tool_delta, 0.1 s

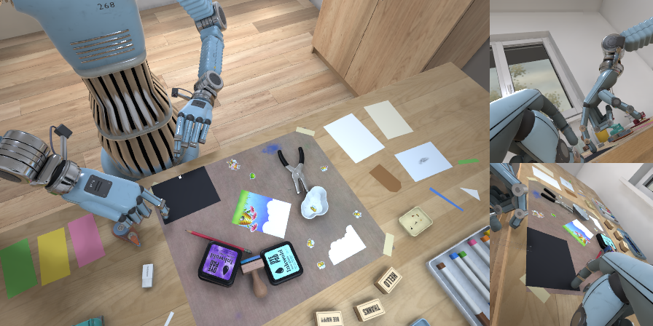R -220 615 243, -15 99 3, 98 16 -15, 73, tips 16 23 126, 16 155 127, 7 69 81, -9 63 72, -21 61 63. L -141 612 397, -23 64 -73, 0 75 66, 1, tips 16 -71 126, 17 -107 127, 7 -69 82, -10 -63 72, -21 -61 63. Camera 641, 3 86 51, 100 -4 0

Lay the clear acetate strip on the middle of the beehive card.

R499499504502500500499t500499500i500498501m500500500r500500501l501500500 L501509503516504508501t500501500i500500500m500499500r500500500l501500500
